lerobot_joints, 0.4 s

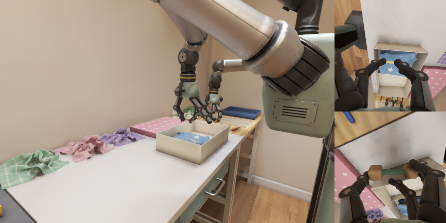R joints 118 66 -119 115 -77 12 -26, 462 -344 105, 1 10 -99, -96 28 1, 105, tips 0 -55 145, 23 51 147, 0 68 145, -23 1 145. L joints 126 35 -108 131 -68 24 7, 392 107 185, -1 -8 -100, 100 0 -1, 17, tips 0 18 145, 23 -102 129, 0 -17 147, -23 -102 129. Torso joints 648. Base. Camera 64 754 352, 54 -82 -19, -83 -55 5
{"right_j1.pos": 117.5, "right_j2.pos": 65.9, "right_j3.pos": -118.7, "right_j4.pos": 114.8, "right_j5.pos": -77.5, "right_j6.pos": 11.7, "right_j7.pos": -26.3, "right_grip.pos": 83, "right_thumb_x.pos": 0.0, "right_thumb_y.pos": -55.1, "right_thumb_z.pos": 144.9, "right_index_x.pos": 23.0, "right_index_y.pos": 51.1, "right_index_z.pos": 147.2, "right_middle_x.pos": 0.0, "right_middle_y.pos": 67.6, "right_middle_z.pos": 145.3, "right_ring_x.pos": -23.0, "right_ring_y.pos": 1.1, "right_ring_z.pos": 144.6, "left_j1.pos": 125.9, "left_j2.pos": 34.7, "left_j3.pos": -108.4, "left_j4.pos": 130.8, "left_j5.pos": -67.9, "left_j6.pos": 23.8, "left_j7.pos": 7.2, "left_grip.pos": 14, "left_thumb_x.pos": 0.0, "left_thumb_y.pos": 18.4, "left_thumb_z.pos": 144.7, "left_index_x.pos": 23.0, "left_index_y.pos": -102.4, "left_index_z.pos": 129.0, "left_middle_x.pos": 0.0, "left_middle_y.pos": -16.6, "left_middle_z.pos": 146.7, "left_ring_x.pos": -23.0, "left_ring_y.pos": -102.3, "left_ring_z.pos": 129.3, "t1.pos": 647.8, "forward.pos": 0.0, "left.pos": 0.0, "turn_left.pos": 0.0}

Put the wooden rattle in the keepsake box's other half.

{"right_j1.pos": 122.8, "right_j2.pos": 62.3, "right_j3.pos": -121.0, "right_j4.pos": 116.3, "right_j5.pos": -76.7, "right_j6.pos": 14.3, "right_j7.pos": -9.5, "right_grip.pos": 71, "right_thumb_x.pos": 0.0, "right_thumb_y.pos": -43.1, "right_thumb_z.pos": 145.8, "right_index_x.pos": 23.0, "right_index_y.pos": 50.6, "right_index_z.pos": 147.3, "right_middle_x.pos": 0.0, "right_middle_y.pos": 50.2, "right_middle_z.pos": 148.3, "right_ring_x.pos": -23.0, "right_ring_y.pos": 1.0, "right_ring_z.pos": 144.6, "left_j1.pos": 125.8, "left_j2.pos": 34.7, "left_j3.pos": -108.5, "left_j4.pos": 130.8, "left_j5.pos": -67.8, "left_j6.pos": 23.6, "left_j7.pos": 7.2, "left_grip.pos": 14, "left_thumb_x.pos": 0.0, "left_thumb_y.pos": 18.9, "left_thumb_z.pos": 144.8, "left_index_x.pos": 23.0, "left_index_y.pos": -102.1, "left_index_z.pos": 129.2, "left_middle_x.pos": 0.0, "left_middle_y.pos": -16.3, "left_middle_z.pos": 146.8, "left_ring_x.pos": -23.0, "left_ring_y.pos": -102.5, "left_ring_z.pos": 129.3, "t1.pos": 648.7, "forward.pos": 0.0, "left.pos": 0.0, "turn_left.pos": 0.0}
